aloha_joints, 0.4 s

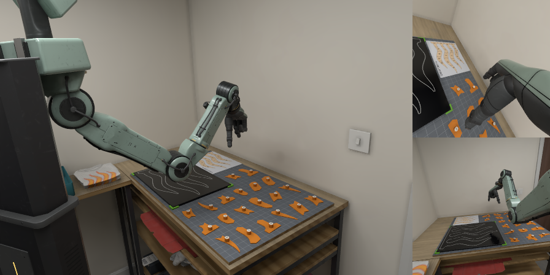R joints 37 43 98 22 -108 -23, 644 -311 235, 0 0 -100, 100 0 0, 83, tips 20 -13 147, 19 125 148, 8 52 89, -13 48 80. Torso joints 620. Base. Camera -531 -688 628, 88 38 -29, 38 -92 -7
[0.642, 0.753, 1.707, 0.389, -1.892, -0.409, 0.72, 0.020, -0.013, 0.147, 0.019, 0.125, 0.148, 0.008, 0.052, 0.089, -0.013, 0.048, 0.080, 0.620, 0.000, 0.000, 0.000]

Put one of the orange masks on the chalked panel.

[0.643, 0.738, 1.727, 0.380, -1.894, -0.397, 0.68, 0.020, -0.008, 0.148, 0.019, 0.120, 0.150, 0.007, 0.052, 0.089, -0.013, 0.049, 0.080, 0.620, 0.000, 0.000, 0.000]
